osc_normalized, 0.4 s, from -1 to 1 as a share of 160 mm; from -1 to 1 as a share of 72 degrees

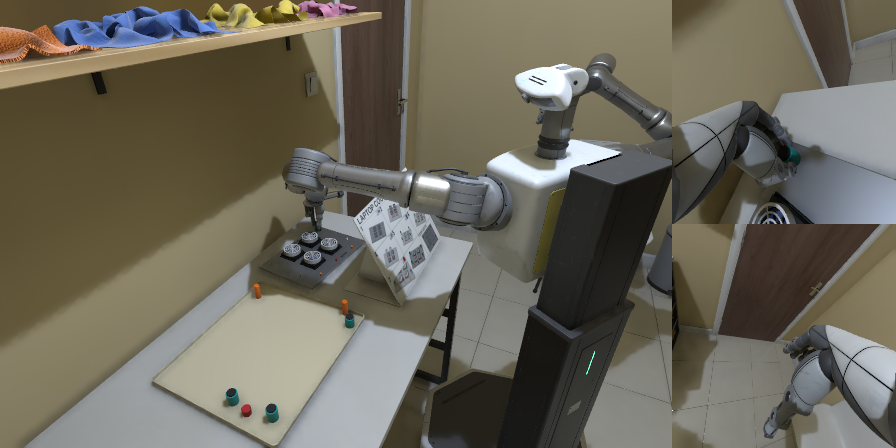R 427 -523 362, 0 0 -100, 100 0 0, 104, tips 9 -10 133, 25 112 135, 7 113 135, -11 113 131. L 743 317 39, 0 0 -100, -98 18 0, 23, tips 15 -31 134, 25 -70 135, 7 -69 135, -11 -47 60. Base. Camera -539 856 819, 78 -38 -49, -46 -89 -5

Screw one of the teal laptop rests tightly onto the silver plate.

[0.000, -0.001, -0.001, 0.000, 0.000, 0.000, -1.00, 0.000, 0.000, 0.000, 0.000, 0.000, 0.000, 0.000, 0.000, 0.000, 0.000, 0.000, 0.000, 0.001, -0.006, -0.003, 0.000, -0.001, 0.356, 0.40, -0.005, 0.025, 0.002, -0.004, -0.035, 0.001, 0.000, -0.026, 0.001, 0.000, 0.000, 0.000, 0.000, 0.000, 0.000]
